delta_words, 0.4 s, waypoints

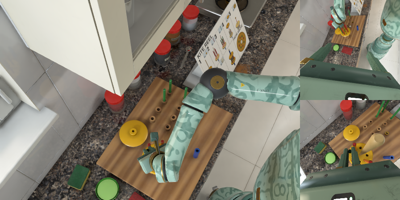R -42 1047 347, -30 79 53, 87 0 49, 11. L 34 814 -38, 4 67 74, 83 39 -39, 110. Camera 1325, -3 88 47, 100 3 0

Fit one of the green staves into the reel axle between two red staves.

R right 1 down 13 near 1 tipaway 0 close 10 L right 0
